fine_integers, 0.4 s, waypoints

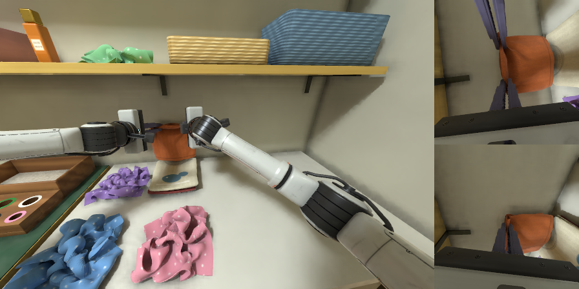R 737 130 998, 88 40 -23, -23 -4 -97, 7. L 718 242 997, 97 -11 -22, -23 -4 -97, 7. Base. Head 0 25. Camera 162 0 1180, 91 0 -42, 0 -100 0
73698,12957,99822,-15457,10575,-7633,669,71835,24180,99688,-13691,14302,-12101,730,0,0,0,14,4360

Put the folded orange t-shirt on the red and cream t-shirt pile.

62102,10786,89688,-18450,13741,-4615,403,60256,22009,89669,-17977,17139,-9924,495,7,0,0,12,4362
